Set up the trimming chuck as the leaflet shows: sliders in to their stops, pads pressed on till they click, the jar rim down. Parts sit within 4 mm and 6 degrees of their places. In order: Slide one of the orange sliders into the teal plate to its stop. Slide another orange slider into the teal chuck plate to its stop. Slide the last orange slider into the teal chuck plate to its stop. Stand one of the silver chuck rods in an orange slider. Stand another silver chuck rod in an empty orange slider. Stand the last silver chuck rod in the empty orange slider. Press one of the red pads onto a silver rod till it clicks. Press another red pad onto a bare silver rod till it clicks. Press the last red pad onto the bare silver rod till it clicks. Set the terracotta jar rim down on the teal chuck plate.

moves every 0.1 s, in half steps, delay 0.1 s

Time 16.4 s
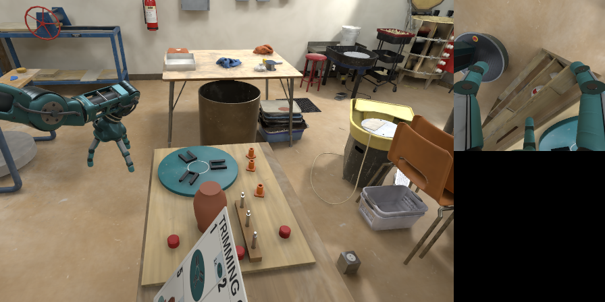C534 R406641446500600500593500536148t500416653i573542653m427542653e393570394

hold
R504498502501498499500t500506500i495497500m505497500
R511496504502492496500t500512500i490494500m510494500
R524492509502484490500t500511500i490494500m510494500
R536488516505474485500t500509500i491495500m509495500
R547484520506462479500t500506500i491495500m509495500
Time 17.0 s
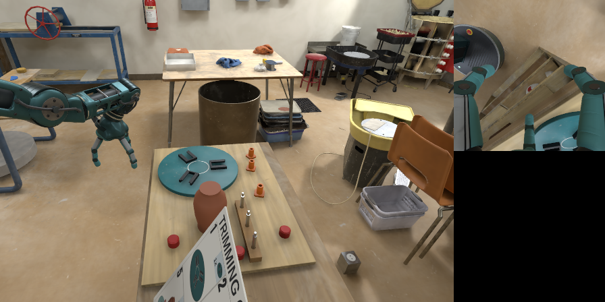C534 R410640447505600502589494544128t500427653i563536653m437536653e394568396

R558480521503452473500t500505500i491495500m509495500
R560482516500448470500t500505500i491495500m509495500
R553486509496444474500t500507500i497498500m503498500
R548490500490442477500t500508500i497498500m503498500
R546490492486444478500t500503501i492495500m508495500
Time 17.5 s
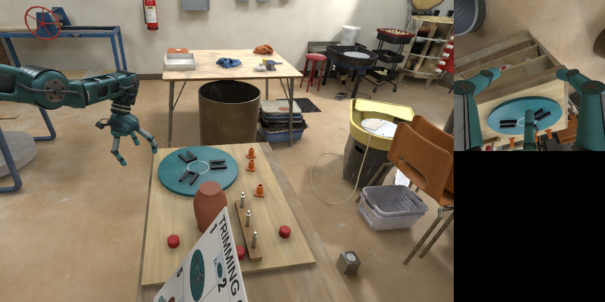C534 R427635451527596510550477583105t500438653i552530653m448530653e394559402

R544494480481444482500t500520499i468482494m532482494
R544498472475444484500t500500499i500500499m500500499
R546496462470444487500t500499499i508505500m492505500
R550492453467446489500
R558486438464450492500
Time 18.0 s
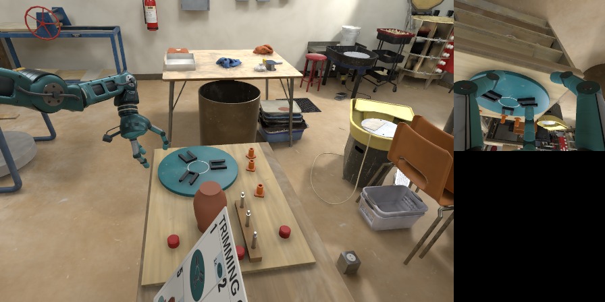C534 R440634443535594504498496600096t500442653i548528653m452528653e393564399

R567476425458452495500
R571464414458458497500
R571454408457468500500
R567446404462478502500
R560440402466486504500
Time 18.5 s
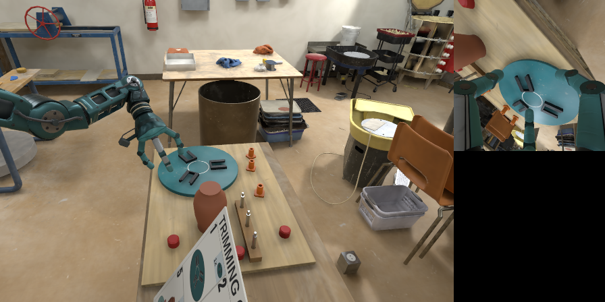C534 R459623419537591482464532588100t500442653i550529653m450529653e397575388

R551436401467492505500
R546434401470496505500
R537432400473500508500
R528428398475504508500
R521426396475508508500
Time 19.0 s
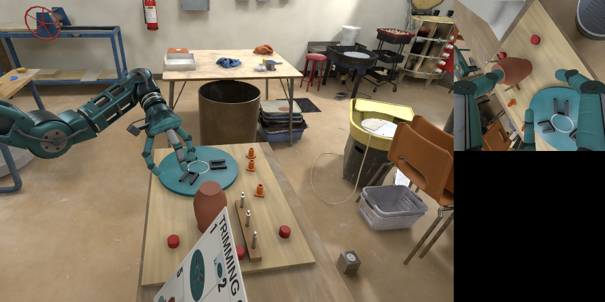C534 R470604390532586460459551576100t500442653i550529653m450529653e403579379

R512428396477510510500
R505426397478510511500
R501426395478512511500
R499426397480512510500
R498428398481512512500
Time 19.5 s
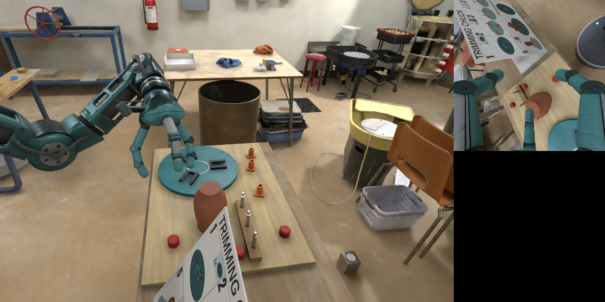C534 R472583361519579441460561569100t500442653i550529653m450529653e409580371

R496436408482512510500
R496446426485510508500
R496460447488508505500
R496474466491506502500
R498488483494502502500
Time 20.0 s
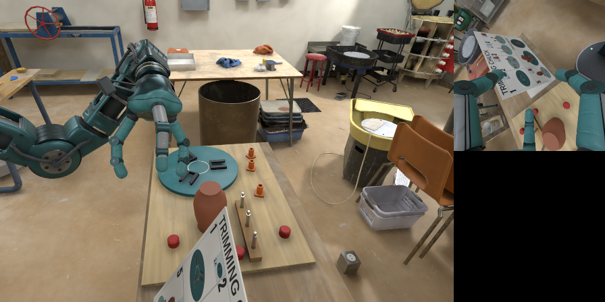C534 R470570342508572431462566565100t500442653i550529653m450529653e414579365

R500496494
hold
hold
B501500502
B509500511
B522501527
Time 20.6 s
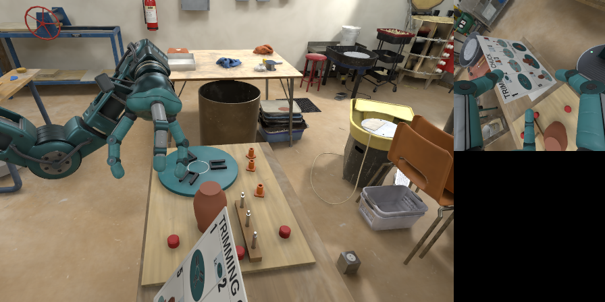C534 R470569342508571430461567564100t500442653i550529653m450529653e415579366

R505502506 B535501544
B544502555
B550503563
B550503564
B546502556
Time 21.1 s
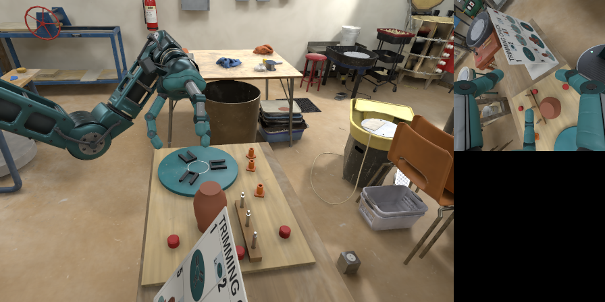C534 R484570371519571433451566556100t500442653i550529653m450529653e424579385

B537502545
B525501532
R495498494501500499500 B510501514
R496498490
R495496488
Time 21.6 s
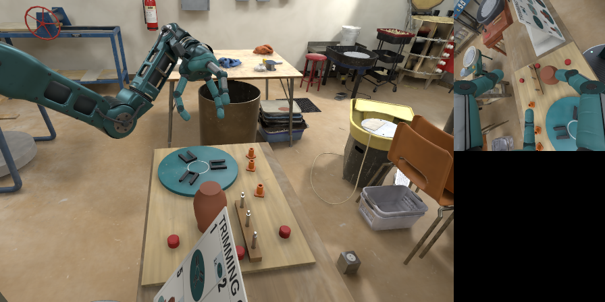C534 R491570400529571436443567548100t500442653i550529653m450529652e429579403

hold
hold
hold
hold
hold
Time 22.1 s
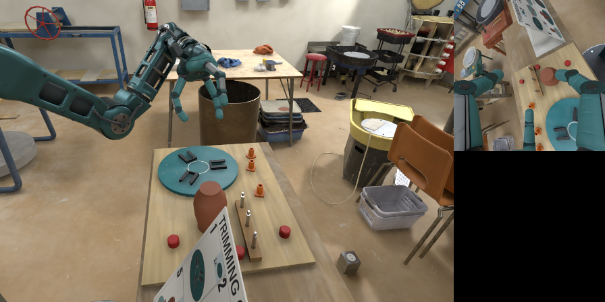C534 R490570399529571436443567549100t500442653i550529653m450529652e429579403

hold
R506502500503500503500t500503500i498499500m502499500 B500500500
R518510505505498506500t500508500i493496500m507496500
R536518511508496509500t500512500i490494500m510494500
R553526515513494512500t500510500i490494500m510494500
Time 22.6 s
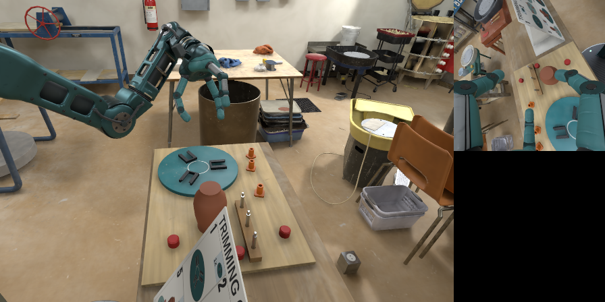C534 R493571399528574438441564550091t500447653i547527652m453527652e432577403

R570532518522488518500t500511500i490494500m510494500
R579538521528482523500t500512500i490494500m510494500
R586544525534476526500t500512500i490494500m510494500
R587546529539474527500t500511500i490494500m510494500
R579538532541472525500t500513496i484491495m516491495
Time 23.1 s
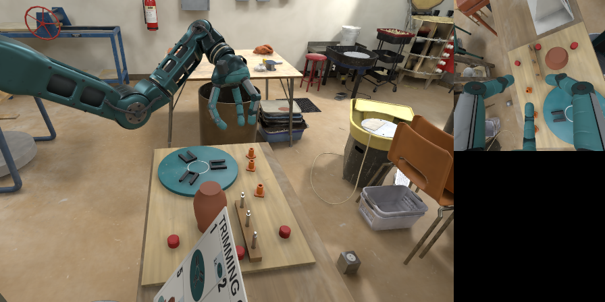C534 R511581405519589458425541552060t500463653i534519653m466519653e443570401

R566530530542472524500t500502500i499499500m501499500
R551520522540476521500t500503499i496498499m504498499
R537510512533482516500t500516494i481489491m519489491
R524504506523488511500t500499501i501501501m499501501
R514502504514492507500
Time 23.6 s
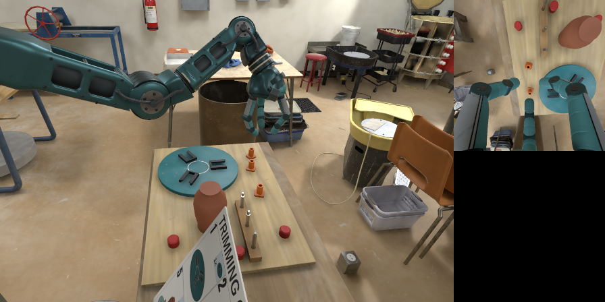C534 R527588413504600494409506542033t500475650i521512650m479512650e456559394

R505500503505496503500
hold
hold
hold
hold
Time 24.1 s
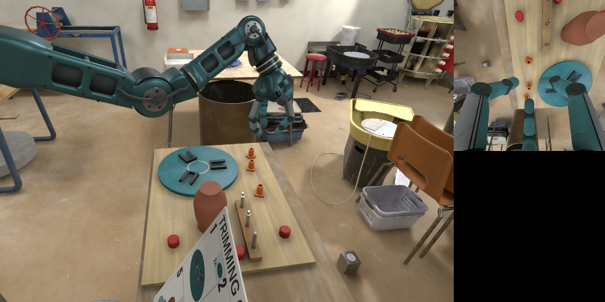C534 R528589413500600500408500539044t500470653i526515652m474515652e458557392

R501506499e500508497
R500518500e501518499
R500528500e500528500
R500538500e499538499
R500548500e499544499
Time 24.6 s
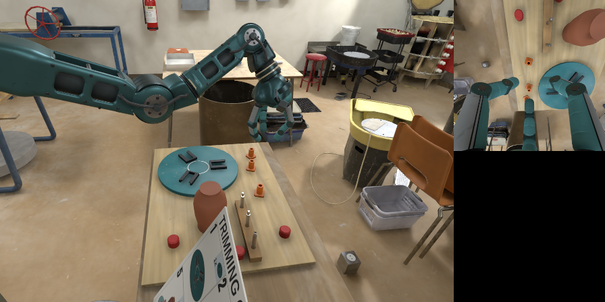C534 R528593413500600500408500539044t500470653i526515652m474515652e458561392

R500552500e497546497
R500542500e499542499
R500540500e500542500
R500540500e500542500
R500542500e500542500
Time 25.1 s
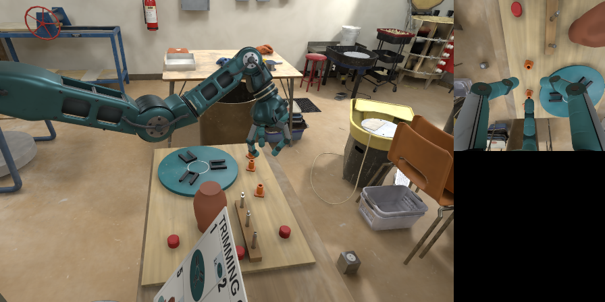C534 R528608413500600500408500539044t500470653i526515652m474515652e458575392

R500542500e500542500
R500542500e500542500
R500540500e500542500
R500540500e501542499
R500540500e500542500
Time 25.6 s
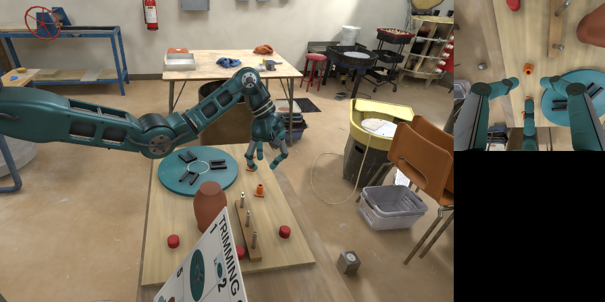C534 R528619413500600500408500539044t500470653i526515652m474515652e458587392

R500542500e500542500
R500542500e500542500
R500542500e500542500
R500540500e500542500
R500532500e503538500
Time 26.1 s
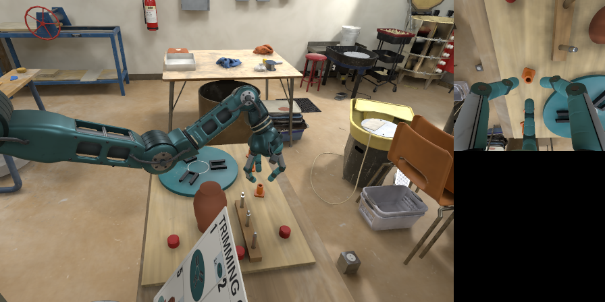C534 R528631413500600500408500539044t500470653i526515652m474515652e458599392

R500520500e503528500
R500510500
hold
hold
hold
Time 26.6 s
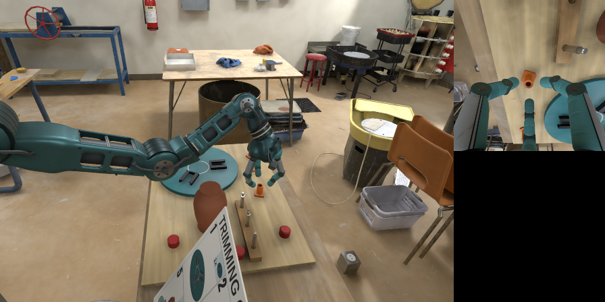C534 R528633413500600500408500539044t500470653i526515652m474515652e458602392

hold
R501508501t500502500i499499500m501499500
R501516501t500507500i494497500m506497500
R501528501501500501500t500512500i490494500m510494500
R501534501t500512500i490494500m510494500
R501530499t500502499i498499499m502499499
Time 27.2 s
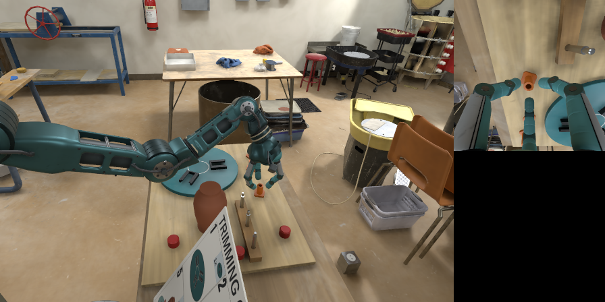C534 R529638413499600500408499539028t500479653i520512653m480512653e458604392

R500520500t500506498i493496497m507496497
R500510500t500502500i496498500m504498500
Rt500504499i496497499m504497499
R500500500t500506497i492495496m508495496
Rt500510494i487493492m513493492
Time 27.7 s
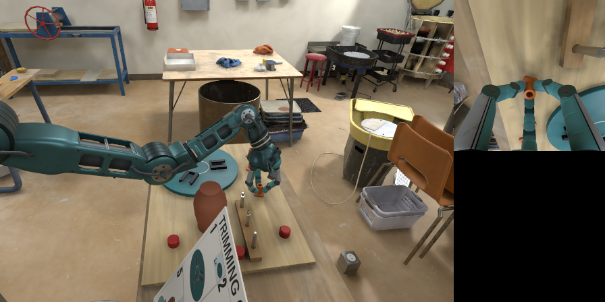C534 R529641413500600500408499539017t500484652i515508652m485508652e457605391

Rt500510495
Rt500509496
R500498500i489494494
R500488500
R499478501
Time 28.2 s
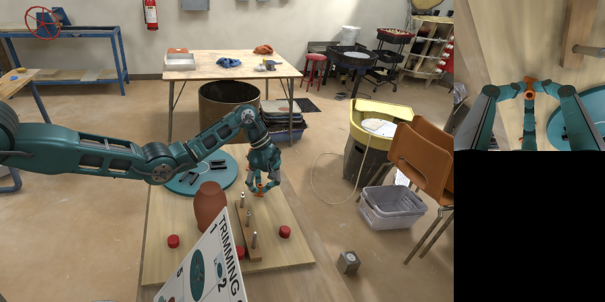C534 R529641413499600500408499539014t500485651i513508650m486508651e457604391

R488466508501496499500
R473458518500490500500
R453464534500482500500
R435474550500476500500
R423486558499472501500
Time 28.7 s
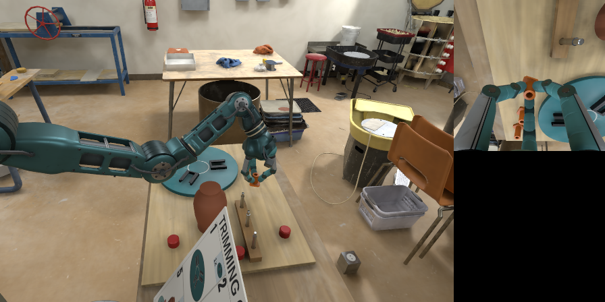C534 R521632419500600501404500529014t500485651i513508651m486508651e453607395

R420494560499472501500
R418498562500472500500
R418498562500470500500
R418498562501470501500
R418498562500470503500
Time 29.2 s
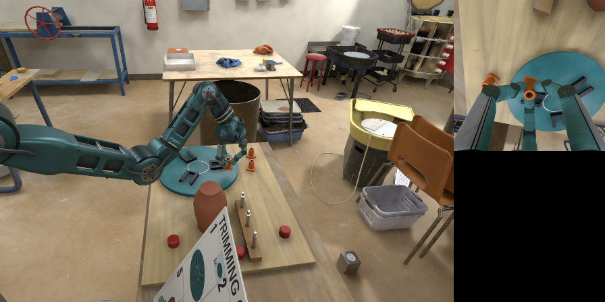C534 R499631436501600500400501502014t500485651i513508651m486508651e441615403

R420498560499470501500
R420498560500470500500
R418496562501470501500
R418496562501472501500
R420500560500472500500
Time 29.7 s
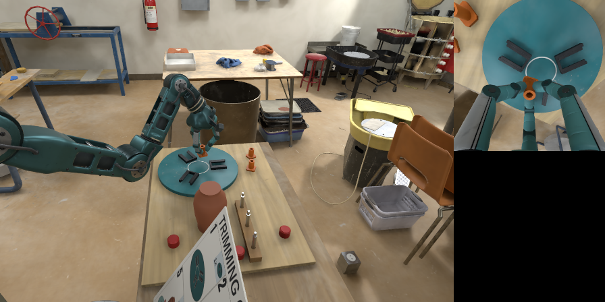C534 R477630453500600500403500474014t500485651i513508651m486508651e429618410

R423504558499472501500
R436512548499476501500
R452520537501482501500
R472524520501490501500
R490522506
